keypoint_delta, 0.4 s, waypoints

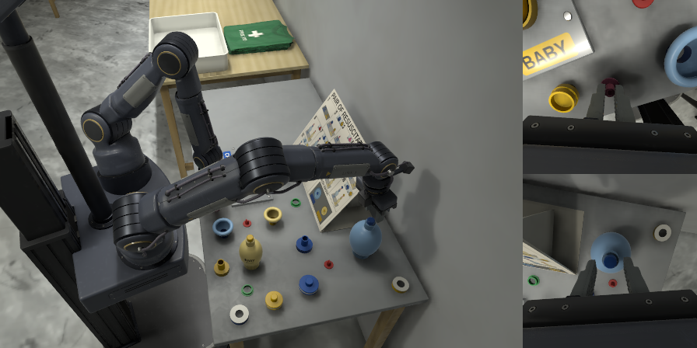R 304 830 652, 18 98 9, 44 0 -90, 38. L -167 991 820, 0 100 0, -24 0 -97, 13. Base. Camera 1749, -1 72 70, 100 1 0

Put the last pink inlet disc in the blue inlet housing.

R500500500 L526437576505500511494500487 B500500500
